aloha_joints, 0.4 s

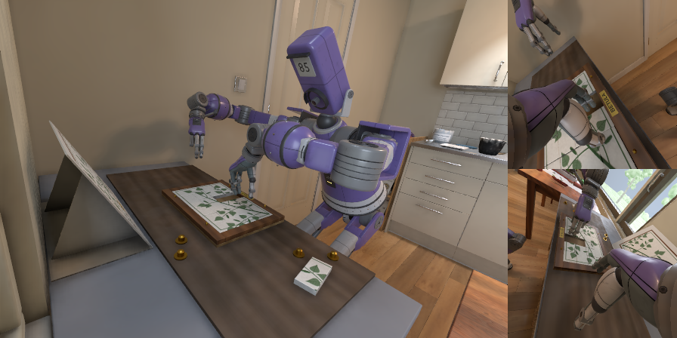R joints 140 79 -92 97 123 -77 -52, 481 -333 130, 0 0 -100, 36 93 0, 96, tips 15 -11 123, 24 105 124, 6 105 125, -10 40 66. L joints 129 29 -89 115 89 -64 5, 430 -37 62, -2 18 -98, -15 97 18, 55, tips 15 -11 124, 24 -82 125, 7 -81 125, -10 -42 56. Torso joints 254. Base. Camera 838 597 383, -54 -79 -30, -84 54 11
[2.252, 0.500, -1.561, 2.003, 1.561, -1.125, 0.096, 0.57, 0.015, -0.011, 0.124, 0.024, -0.082, 0.125, 0.007, -0.081, 0.125, -0.010, -0.042, 0.056, 2.437, 1.387, -1.614, 1.691, 2.141, -1.337, -0.913, 1.00, 0.015, -0.011, 0.123, 0.024, 0.105, 0.124, 0.006, 0.105, 0.125, -0.010, 0.040, 0.066, 0.254, 0.000, 0.000, 0.000]

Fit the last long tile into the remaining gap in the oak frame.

[2.284, 0.728, -1.530, 2.101, 1.647, -1.126, -0.001, 0.59, 0.015, -0.010, 0.124, 0.024, -0.082, 0.125, 0.007, -0.082, 0.125, -0.010, -0.040, 0.065, 2.437, 1.387, -1.614, 1.691, 2.141, -1.337, -0.912, 1.00, 0.015, -0.011, 0.124, 0.024, 0.105, 0.125, 0.006, 0.105, 0.125, -0.010, 0.040, 0.066, 0.254, 0.000, 0.000, 0.000]
